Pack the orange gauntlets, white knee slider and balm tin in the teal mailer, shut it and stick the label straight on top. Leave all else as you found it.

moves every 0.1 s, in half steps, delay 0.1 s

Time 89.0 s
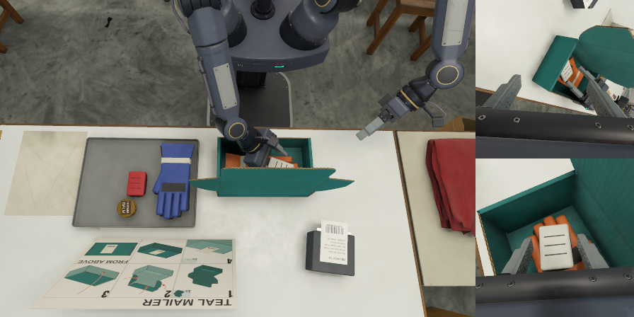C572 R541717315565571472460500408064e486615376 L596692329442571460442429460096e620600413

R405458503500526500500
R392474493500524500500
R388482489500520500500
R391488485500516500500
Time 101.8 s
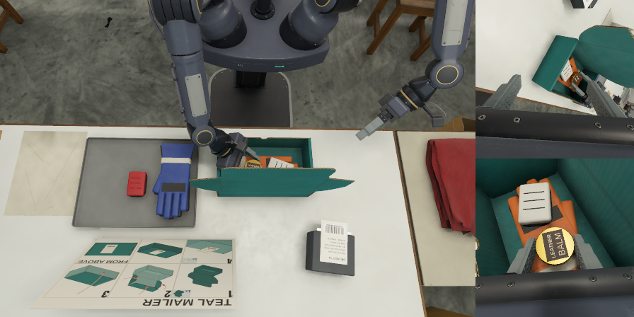C572 R522726314566571475464500407054e475619373 L595692329442571460442429460096e620600413

R498498502500500500510 L500498502500500500460
L500498502500500500460
R500498502 L498498502500500500460
hold
L498498502500500500460
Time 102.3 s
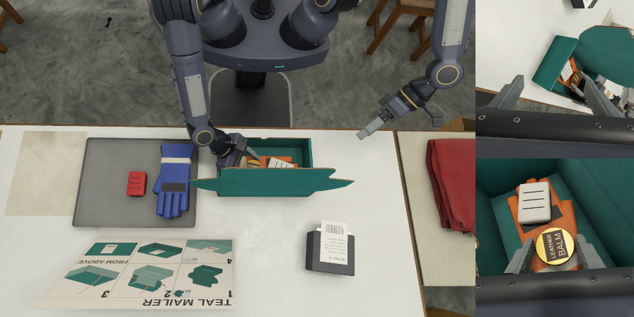C572 R522726314566571475464500407064e475619373 L595692329442571460442429460081e620600413

L500500502500500500471
hold
L500498502
R498494502
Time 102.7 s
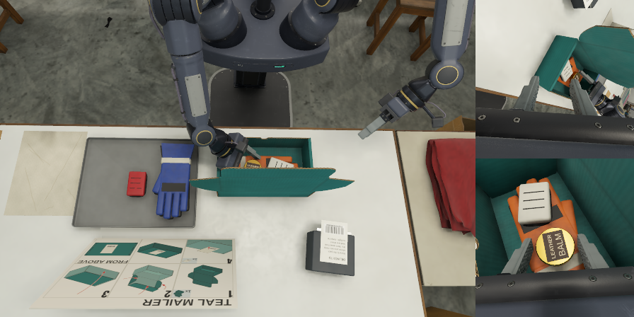C572 R522726314566571475464500407064e475619373 L595692329442571460442429460044e620601412

R495474503
R491454505 L498498502498502500500
R485452506 L497494494490512497500
R479460505498502498500 L494490483483522494500
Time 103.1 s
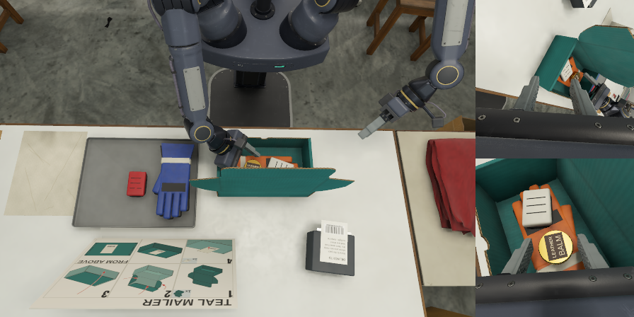C572 R521719315566571475464500407064e475616376 L595692329441570460441429462044e620600412

R473468506 L493490479479526493500
R467470506500502498500 L491490479477526493500
R465470505500504498500 L491488479477526493500
R461472505 L493490479479526493500
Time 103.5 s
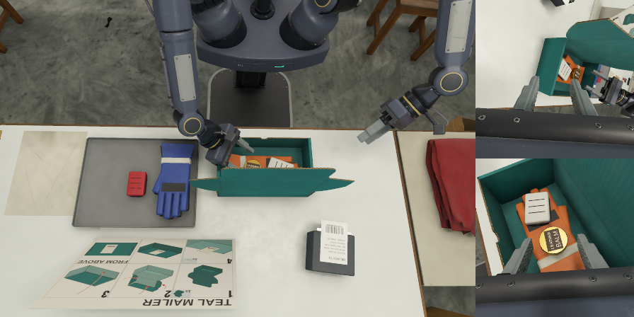C572 R515712316566570473463500407064e472611381 L594690324437568461432428486044e622603409

R457472504498502498500 L493490479479528493500
R455474504498502498500 L493490479477528493500
R453476504 L493488479477526493500
R451476501500504498500 L493488479479526493500
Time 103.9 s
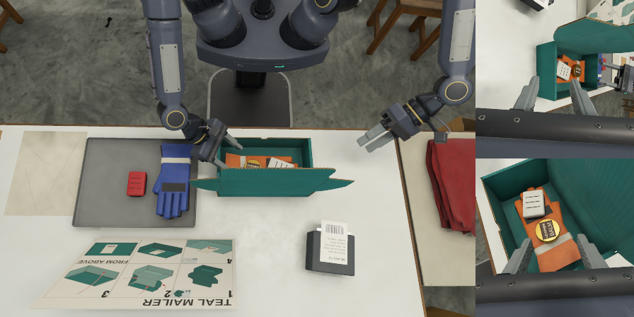C572 R506707316567569471461500408064e468608385 L592688319433565464428432512044e624605405

R452478499 L495490481479528493500
R452480497498502500500 L493490481479526493500
R450480495498502500500 L493490479479526493500
R450482495500504498500 L493490479477526493500
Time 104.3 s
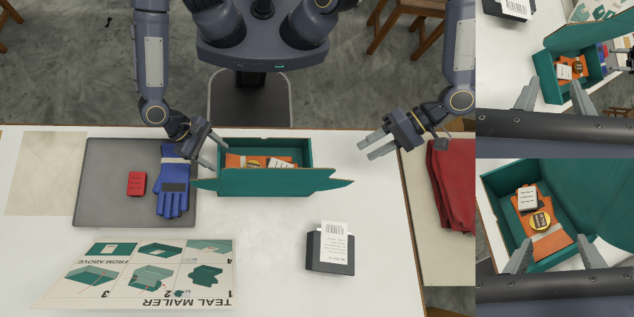C572 R495702316566568469459499409064e464606388 L591686314430563467429440537044e625609401

R450484493500504498500e492502499 L495490479477526493500
R453484492498502498500 L495490481479526493500
R455484490498502498500 L493488481479528493500
R457488488 L493490481479526493500
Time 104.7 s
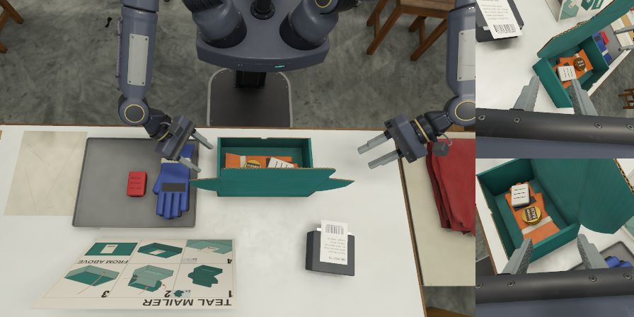C572 R484699313567567468457500410064e461606389 L590684309427562472436452560044e627612396

R458488484498504498500 L495490481479526493500
R462488483 L495492481479526493500
R467490479500504500500 L493490481479526493500
R473492476500504500500 L495490479477528493500
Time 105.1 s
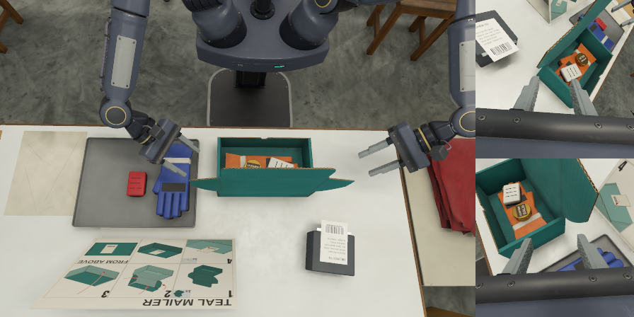C572 R476696310567566466455500411064e459608388 L589682304425562477448467579044e627617391

R475492474498504498500 L495490479477528493500
R479492473 L495492481479526493500
R486494470498502498500 L493490481479526493500
R491494464498504498500 L495490479479526493500
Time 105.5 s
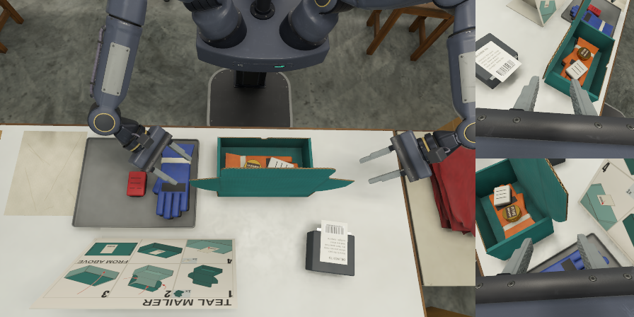C572 R471695303567565464453500412064e457611385 L588680299424563483465484592044e627621386

R499496462 L495492481479526493500
R503496462 L494492483478526495500
R503498478500502500500 L497494490
R501498494 L500498498496504499500
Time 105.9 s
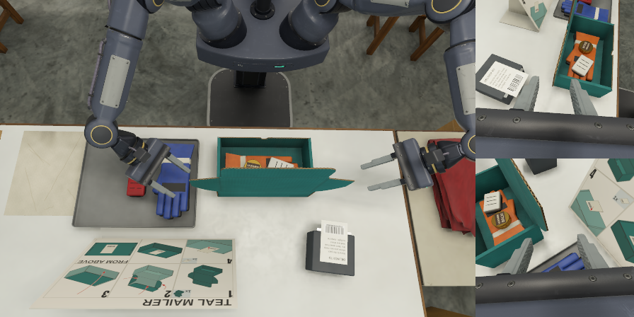C572 R470694295567565463451500413064e458616380 L587679295424564487483499599044e625626380

L499496504
hold
hold
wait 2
L498498502
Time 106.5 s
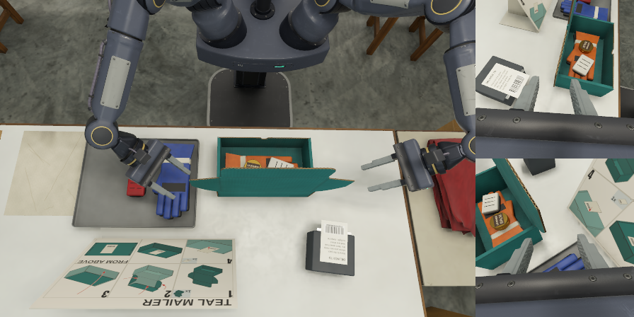C572 R471694295566565462451500413064e458616379 L587679295424564487483500599044e625627379

hold
L500498502
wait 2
R502498502498500498462 L490506503
R504498501 L479514503498500500500
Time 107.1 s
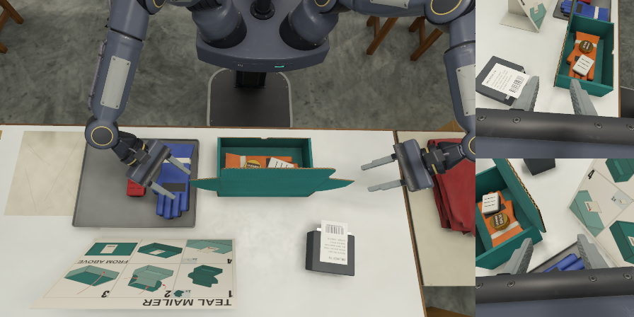C572 R471694295566564462451500413064e458616379 L587679295424564487483500599044e625627379

R508498501 L473518504
R514498502 L471520502
R518498502 L469524502
R522498501 L471524504
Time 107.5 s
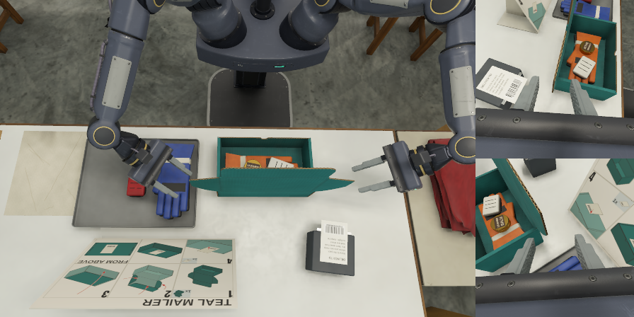C572 R473694295567564462450500413043e458616380 L581683295424564487484501599044e624627379

R530498500 L473522506
R538498501 L477518509
R536498503 L483512510
R532498502 L489506509
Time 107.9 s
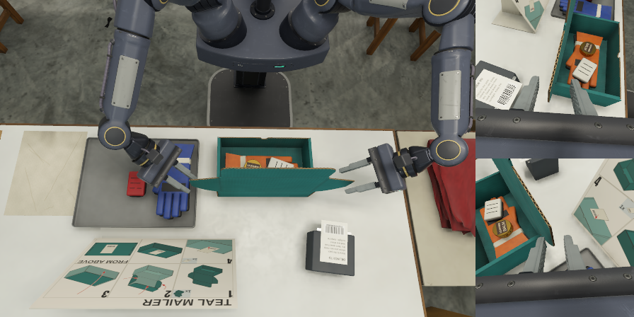C572 R479694294567564462451500413026e460615380 L576688295424564487483501599044e624627378

R518498502 L495502505
hold
hold
hold
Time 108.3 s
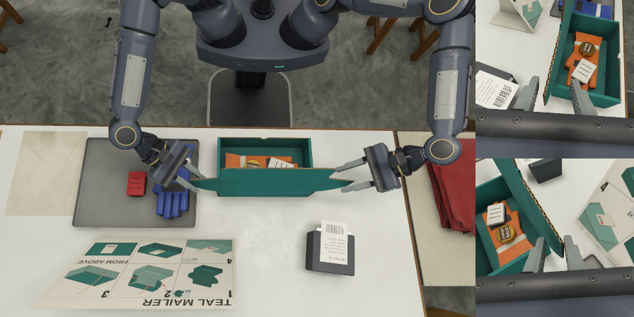C572 R483694294567564462451500413026e462614380 L574689296424564487483501599044e624627379

L500498502500500500460
L500498502500500500460
L500498502500500500460
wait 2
L500500502498500500469
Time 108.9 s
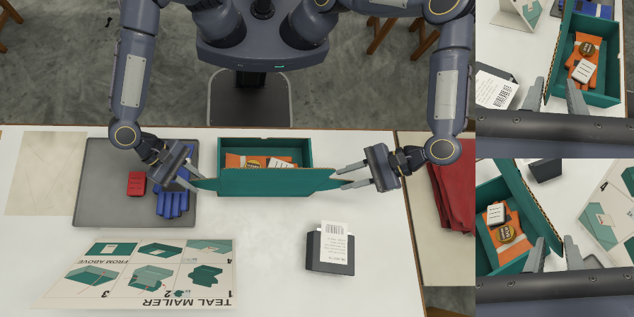C572 R483694294567564462451500413026e462614380 L574689296424564487483501599023e624627379

hold
hold
hold
hold
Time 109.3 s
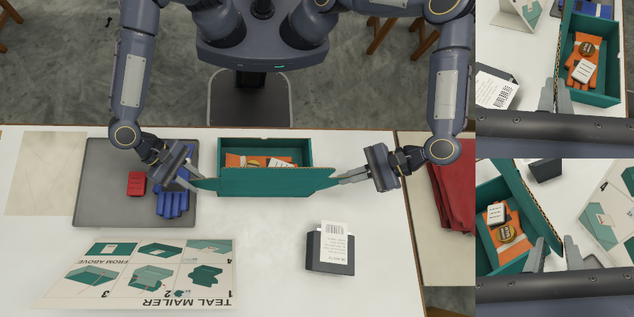C572 R483694294567564462451500413026e462614380 L574689296424564487484501599003e624627379

hold
hold
R502500500500508500500 L499498506500492500500
R505500497500522500500 L499498510500480500500
R506498499500534500500e519474521 L498498514500470500500
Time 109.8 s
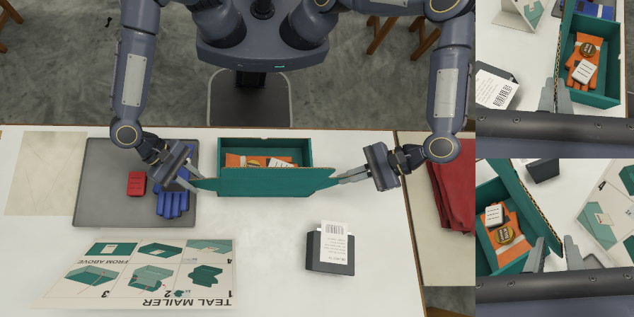C572 R483694294565564459447500415026e462613381 L574689297425564484480501598002e624626379

R503496508500538500500 L496498516500468500500
R502498516500536500500 L496498514500470500500
R502498516500536500500 L494498513500470500500
R504498517500538500500 L492498513502470498500
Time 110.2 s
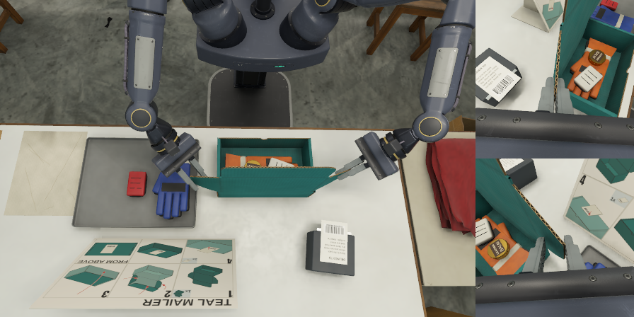C572 R484694296549564441423500436027e465605389 L573689300431563464455501589002e625616390

R504498517500538500500 L492498513502472498500
R507498519500532500500 L490498513500472500500
R511498522500524500500 L490498515500468500500
R515498522500514500500 L488498514500468500500
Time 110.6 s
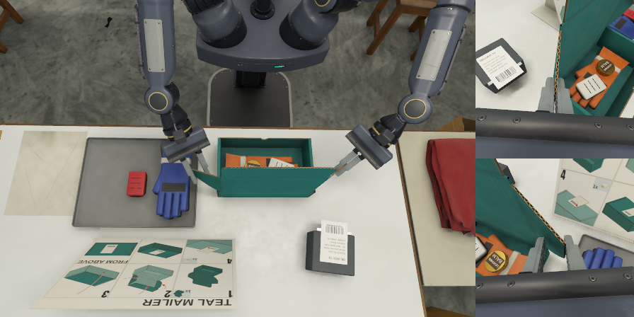C572 R484694299534564431410500456027e465601394 L572689302440563451438501578002e624612395

R521500525 L486500514500466500500
R525498524 L484498514502464500500
R527498522 L482498514502464500500
R530498520498500498500 L480500511500466500500
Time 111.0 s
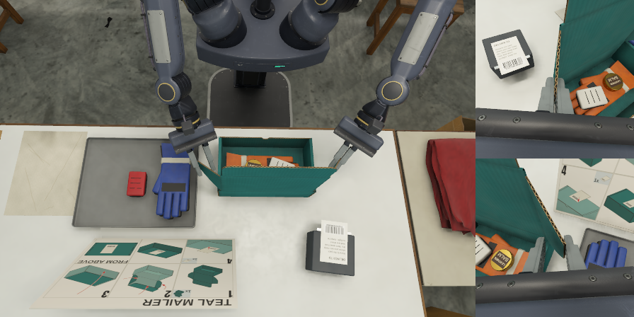C572 R488694304530564430408500460027e465599398 L570689304456563436418500557002e621606400

R530498518 L481500509500468500500
R528498514 L479500509502468500500
R525498509 L479500509502466500500
R523500509498496500500 L478502511498466500500
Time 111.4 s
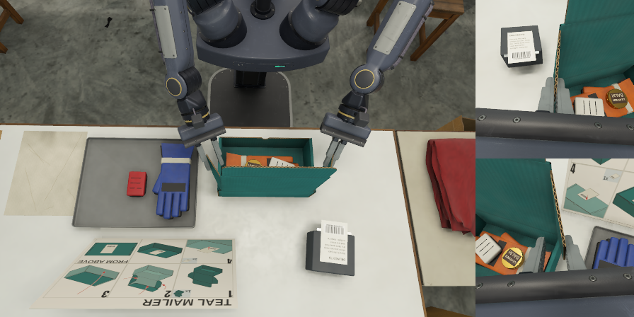C572 R493694307531564429408500460026e468598400 L567689306475563427406500533002e611601401

R520504513496496497500 L480504513492468501500
R520506517492496497500 L481508518486470502500
R520508517490494497500 L481510520483472504500
R516510516489492494500 L483514522479478503500
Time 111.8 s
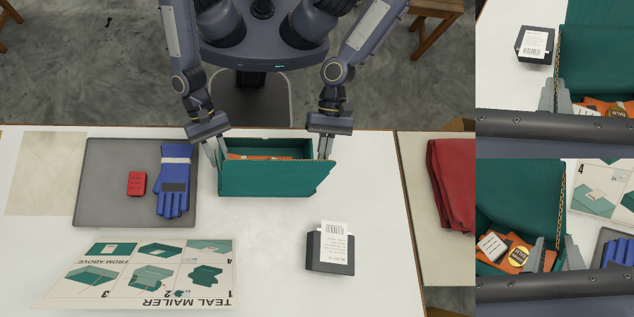C572 R497696310533561428409500458026e472597400 L564690309495556417400501507002e603600398

R514514518487492492500 L487518524473486502500
R511518522485490492500 L489524525469494502500e488542438
R505520523483490492500 L491526525468500500500e487552430
R501522522483490492500 L492532527466502499500
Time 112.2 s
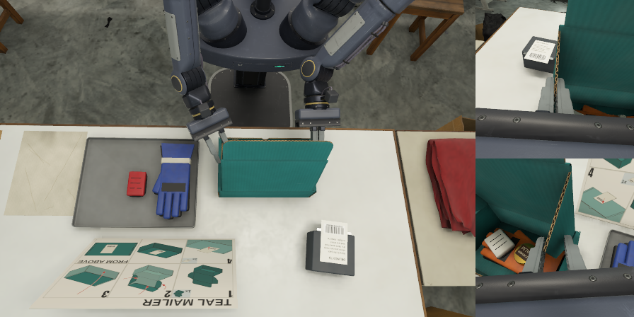C572 R499699314540551424412500453026e475599396 L563694314504536407400499495002e600606387

R501524522483490492500 L493534523466504499500
R498518528487492492500 L493532519470504500500
R494508542 L494530517476502499500
R488496555 L494526513482502500500
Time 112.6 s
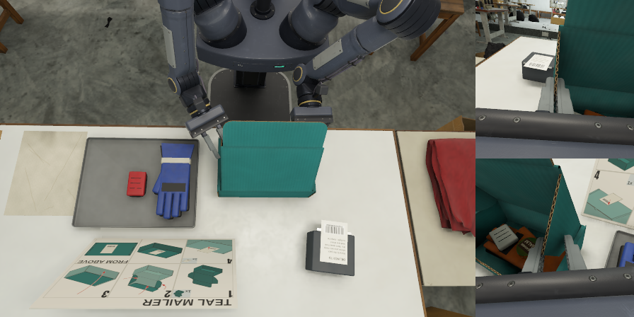C572 R499704320547541422414500448027e475604388 L562699318503509400400497497002e594621370

R481490566e483484524 L497522510486502498500
R463480562 L495516505492502499500
R444466555 L495512503496500499500
R446468539 L495510503
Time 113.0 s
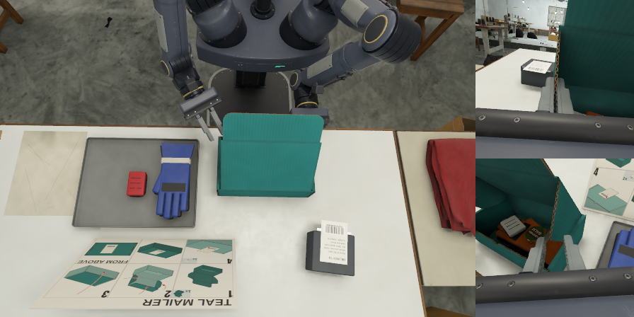C572 R492700333548541422415500448026e470601393 L562702320502498400400497498002e590632362

R474484517 L496508501
L498508500502502498500
R500500500
hold
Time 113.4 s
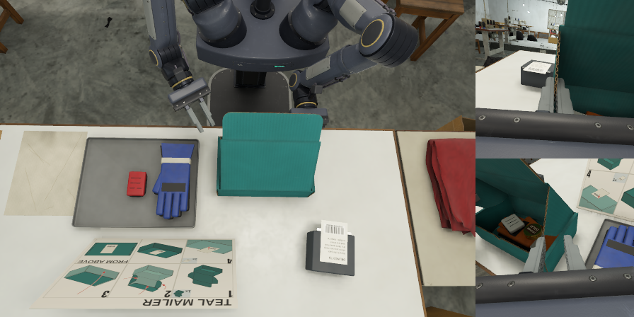C572 R487697336548541422415500448026e465598401 L562703321502496400400497498002e589634361

R499494504500498500534 L496506499504500499500
R503466510499492506500
R504436517500484512500
R516416516502476516500 L498506500
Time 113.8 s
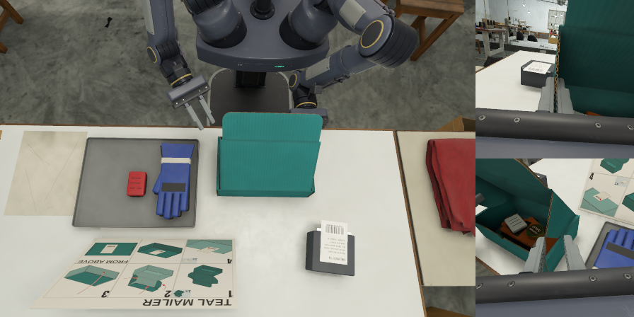C572 R487693337550542424417497444030e463596406 L562703321503496400400497497002e589634361

R525410507504474519500
R539412497503474521500
R550418489501474522500
R563426480501474520500
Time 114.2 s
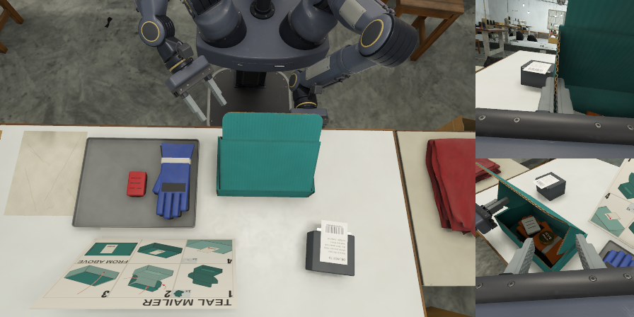C572 R494674338557551436431487429060e455592433 L562703321503496400400497498002e589634361

R570436473502474518500
R579444470503474519500
R581454469503476519500
R584464465502476518500
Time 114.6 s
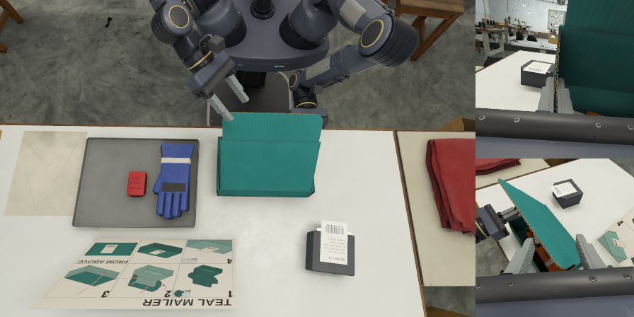C572 R510660331560561448448479417060e457591432 L562703321503496400400497498002e589634361

R584472463502476518500
R588482462501474520500e577498436
R590492460501472520500e586506433
R584508465502474518500
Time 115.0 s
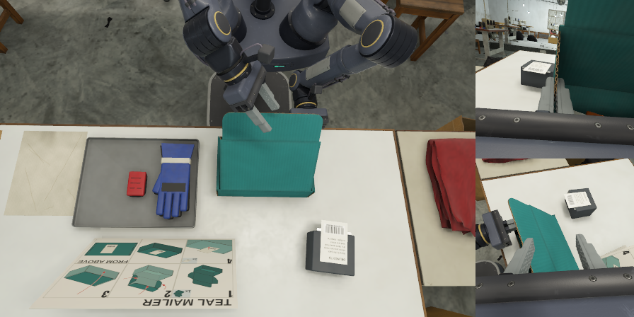C572 R529655322559571460469474408060e471590420 L562703321503496400400497498002e589634361

R573522472502474518500
R561540480501472520500
R546550490502474518500
R527546510500484512500
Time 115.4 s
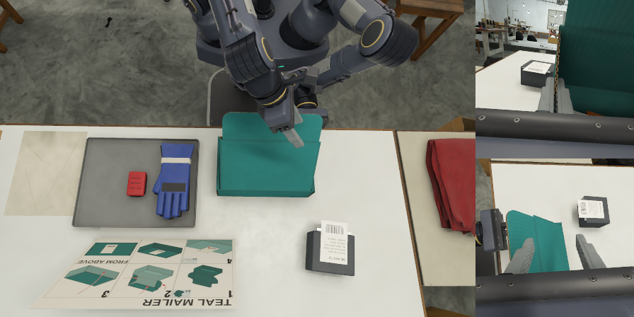C572 R544662317554580473493473404060e487594406 L562703321502496400400497498002e589634361

R506532527
R499526536
R499524534
R500528530
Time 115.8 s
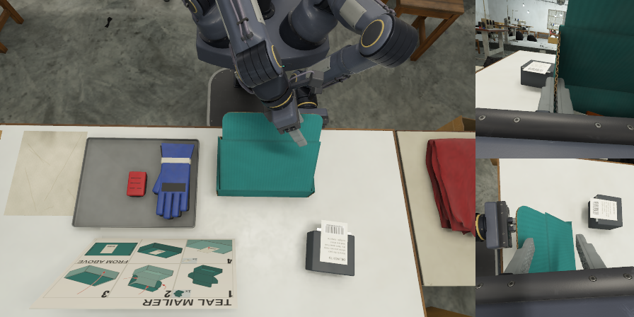C572 R546669322552582475498473404060e489595405 L562703321502496400400497498002e589634361

R500532528
R501534524
R500536518
R500538512
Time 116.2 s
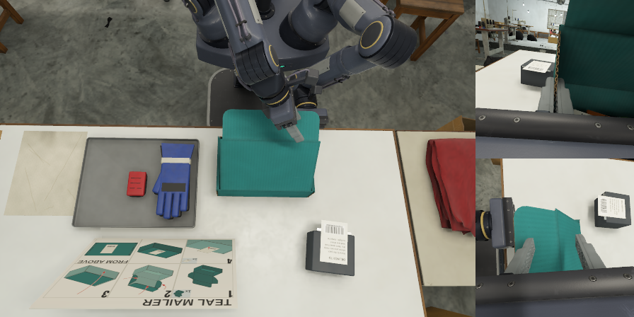C572 R546676326553581475497472404059e488594406 L562703321502497400400497498002e589635361

R501538508
R500536502
R500536498
R499534494
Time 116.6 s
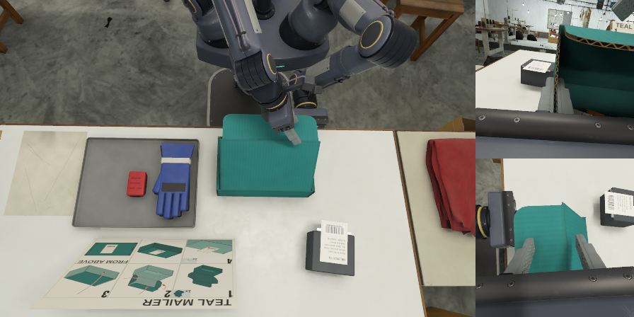C572 R546683327553582476498473404060e488595404 L562703321502497400400497498002e589635361

R499530490
R500528486
R500524486502500500500
R499516492
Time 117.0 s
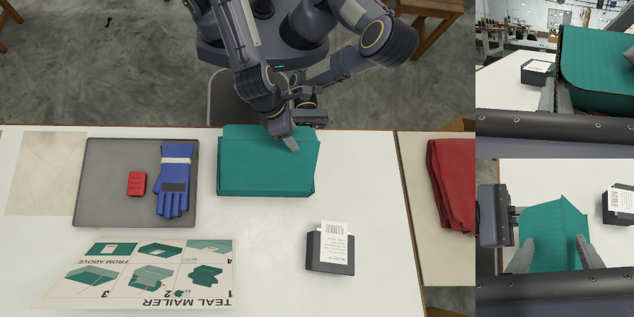C572 R546688324553582476498473404060e489597399 L562703321502497400400497498002e589635361

R499508496
hold
hold
L498500500502500498528
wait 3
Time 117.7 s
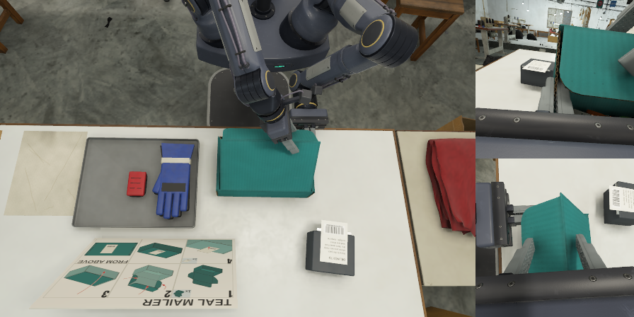C572 R547689324553582477498474403060e490598398 L562703320502497400400497498002e589634361

hold
hold
hold
hold
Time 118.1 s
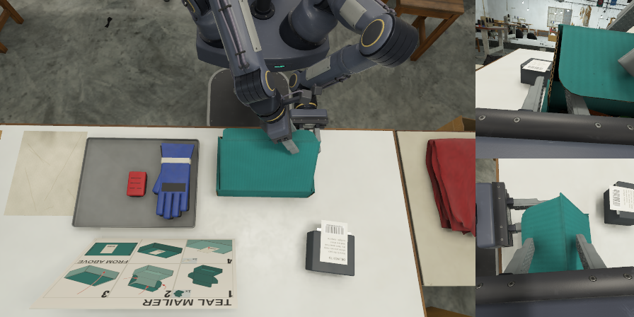C572 R547690324553582477498474403060e490598398 L562703320502498400400497498030e589634362

L498498514
L499500536
L499500552
L498500556e475518491
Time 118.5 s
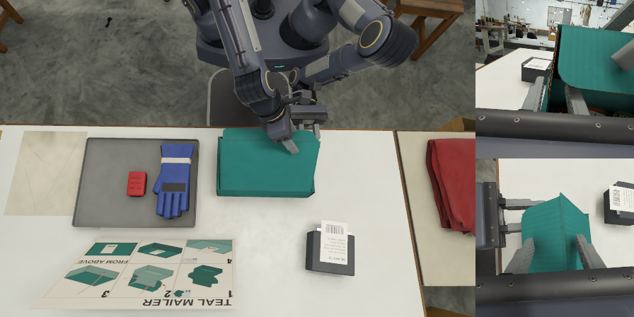C572 R547690324553582477498474403060e490598398 L562704325502498400400497498030e588635361

L499504550500500500500e434504497
L503504539e383484514
L511496522e396478524
L525494509498498500500e456488514
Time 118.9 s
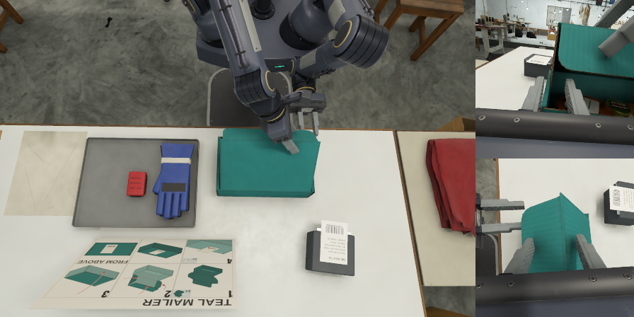C572 R547690324553582477498475403060e490598398 L562704335501499400400498499030e574635361

L542498500
L558498492
L560502474508500499500
L551508452522502499500
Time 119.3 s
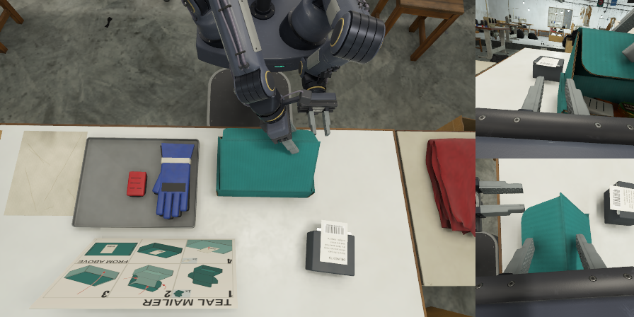C572 R547690324553582477498475403060e490598398 L574704332502501400400498498030e574631363

L538512441534502499500
L531512438538502499500
L520508440538502499500
L514506441539502497500
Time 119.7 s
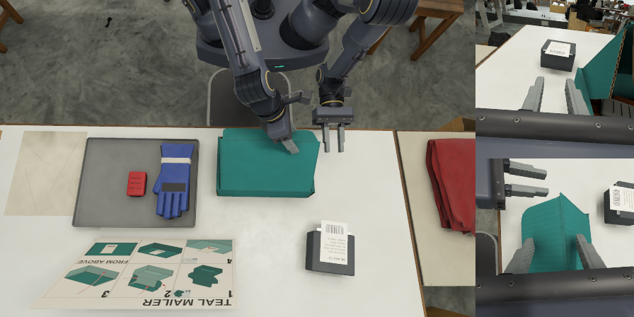C572 R547690324553582477498474403060e490598398 L580707320501523403400498499030e582617373

L510506445539502497500
L505508446538504499500
L499506449534508499500
L493502451527514498500
